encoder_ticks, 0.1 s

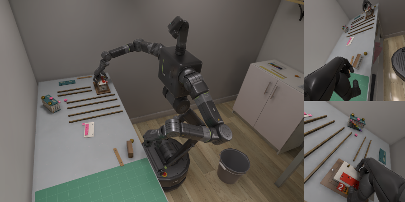R joints 36 77 -46 90 82 -53 11, 438 -466 891, -19 14 -97, 98 1 -19, 33, tips 15 14 111, 15 80 113, 6 45 65, -10 42 57, -22 42 52. L joints -13 59 27 117 88 -82 -35, 328 380 966, 0 0 -100, -64 77 1, 13, tips 17 -27 106, 17 -67 108, 6 -43 74, -10 -40 66, -21 -39 60. Torso joints 337. Base. Camera 653 1018 1811, -34 -72 -61, -92 39 6
2453,2924,1530,3073,2983,1445,2171,33,15,14,111,15,80,113,6,45,65,-10,42,57,-22,42,52,1900,2716,2353,3383,3053,1110,1645,13,17,-27,106,17,-67,108,6,-43,74,-10,-40,66,-21,-39,60,337,0,0,2048

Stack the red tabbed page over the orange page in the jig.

2454,2923,1530,3073,2983,1444,2171,35,15,13,115,15,82,117,6,45,65,-10,42,57,-21,41,52,1901,2716,2353,3383,3053,1110,1645,13,17,-27,106,17,-67,108,6,-43,73,-10,-40,66,-21,-39,59,337,0,0,2048
